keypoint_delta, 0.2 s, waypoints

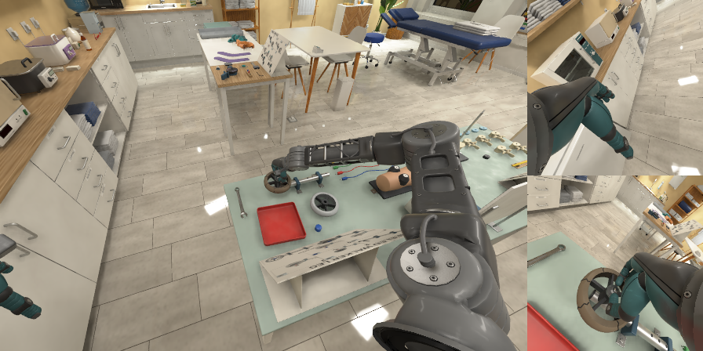R 66 674 612, 0 100 -1, -42 1 91, 8, tips 18 30 107, 18 64 107, 6 43 74, -10 40 66. L -409 375 91, 0 100 0, 86 0 -51, 96, tips 15 12 123, 21 -106 124, 4 -106 125, -13 -107 122. Head -60 47. Camera 766, 0 73 68, 100 0 0

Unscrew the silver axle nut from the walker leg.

R500499499489500504512500500t500499500i500500500m500500500r500499500 L500500500500500500500500500 E501500
